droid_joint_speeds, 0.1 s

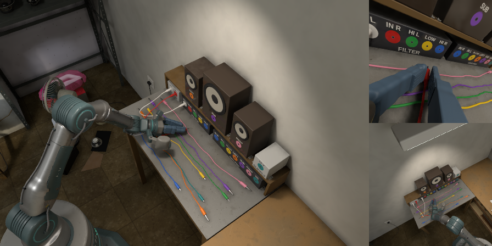R joints -41 45 105 63 -51 142, 671 323 35, 92 -12 -37, -7 -99 14, 10. Torso joints 23. Base. Camera 456 -517 1167, 16 60 -78, 95 -30 -3

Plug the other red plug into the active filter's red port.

[-0.06, -0.22, 0.11, -0.42, 0.22, 0.08, 1.00, 0.000, 0.000, 0.000, 0.00]
